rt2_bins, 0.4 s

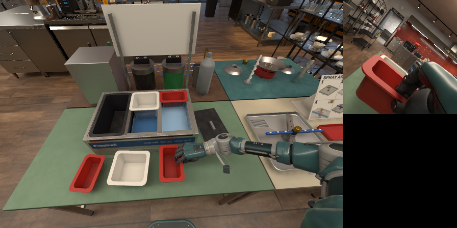R 374 -49 121, -5 57 -82, -8 82 57, 0, tips 16 39 123, 22 53 125, 4 53 124, -13 53 121, -28 55 109. Base. Head -2 49. Camera 131 -7 742, 66 -2 -75, -3 -100 0

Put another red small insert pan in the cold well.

0 133 129 201 129 128 121 253 128 128 128 128 128 128 128 128 128 128 128 128 128 128 128 128 128 128 128 128
